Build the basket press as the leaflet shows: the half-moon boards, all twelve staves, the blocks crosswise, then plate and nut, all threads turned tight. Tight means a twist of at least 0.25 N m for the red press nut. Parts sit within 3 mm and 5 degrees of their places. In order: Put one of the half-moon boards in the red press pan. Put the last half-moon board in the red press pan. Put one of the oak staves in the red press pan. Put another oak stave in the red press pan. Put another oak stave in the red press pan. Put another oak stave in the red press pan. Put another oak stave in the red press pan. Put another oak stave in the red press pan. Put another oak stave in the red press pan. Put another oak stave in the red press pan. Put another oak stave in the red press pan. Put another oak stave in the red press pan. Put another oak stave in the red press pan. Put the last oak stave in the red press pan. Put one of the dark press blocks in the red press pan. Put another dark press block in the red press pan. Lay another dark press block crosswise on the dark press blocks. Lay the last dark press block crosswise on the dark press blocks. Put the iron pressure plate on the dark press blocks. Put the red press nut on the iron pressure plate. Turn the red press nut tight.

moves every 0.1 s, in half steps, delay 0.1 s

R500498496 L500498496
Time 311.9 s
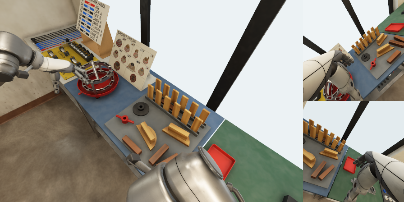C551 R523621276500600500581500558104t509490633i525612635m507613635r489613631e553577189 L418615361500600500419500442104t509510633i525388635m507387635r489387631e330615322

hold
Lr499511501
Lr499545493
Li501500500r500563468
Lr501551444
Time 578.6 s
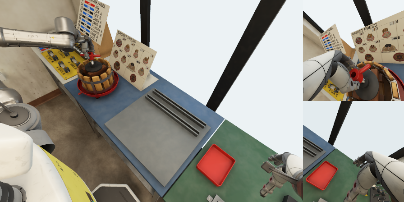C551 R593621276500600500572500570104t509490633i525612635m507613635r489613631e569575171 L410631446500600500492500400034t514475634i526425635m507426635r489454561e339566363

Lt498473492
L502496494t498473492
Lt498473492
L500494496t498473492
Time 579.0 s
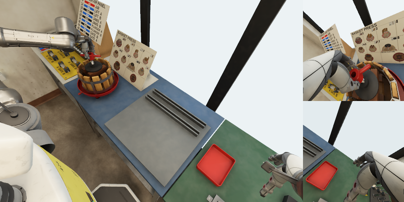C551 R593621276500600500572500570104t509490633i525612635m507613635r489613631e569575171 L410631445500600500492500400034t514475634i526425635m507425635r489454561e339566363

Lt498473492
Lt498473492
L498498498t498473492
L496504498500504498500t498473492
L496512498500506498500t497473492
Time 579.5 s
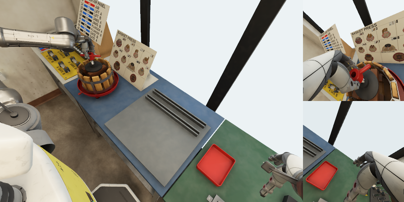C551 R593621276500600500572500570104t509490633i525612635m507613635r489613631e569575171 L410631445500600500492500400034t514475634i526425635m507425635r489454561e339566363

L496516498500506498500t497473492
L498516498t497473492
L500514496t497473492
L500510496t497473492
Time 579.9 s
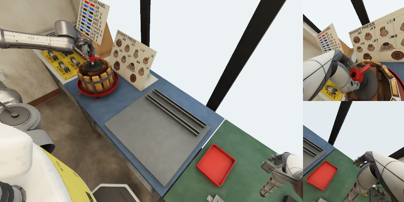C551 R593621276500600500572500570104t509490633i525612635m507613635r489613631e569575171 L410635446501600500488500401034t514475634i526425635m507425635r489454561e338566363

Lt497472491
Lt497472491
Lt497473491
Lt497472491
L498498498500518500500t497472491
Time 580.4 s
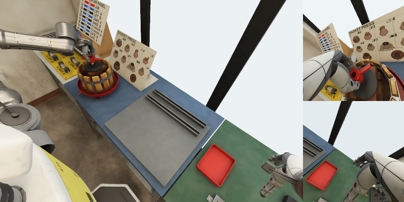C551 R593621276500600500572500570104t509490633i525612635m507613635r489613631e569575171 L410636445501600500488500401033t514475634i527426635m507426635r489454561e339566363

L498498498500554500500t497472492
L498498498500582500500t497473492
L498498498502588500500t497473491i498513496
L496500498502584500500t497473491
